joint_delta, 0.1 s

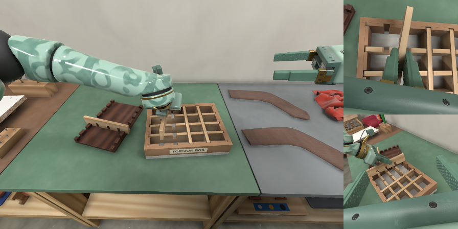R joints 71 50 -36 91 -79 74 -65, 581 -185 854, 28 93 -24, 96 -29 -1, 110. L joints 116 29 -113 111 -149 85 73, 576 115 670, 63 5 -77, 8 -100 0, 10. Torso joints 275. Base. Head 11 43. Camera 173 16 1016, 72 14 -68, 19 -98 0

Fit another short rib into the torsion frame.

R499500500501500499501500 L483416499427494567558490 T501 B500500500
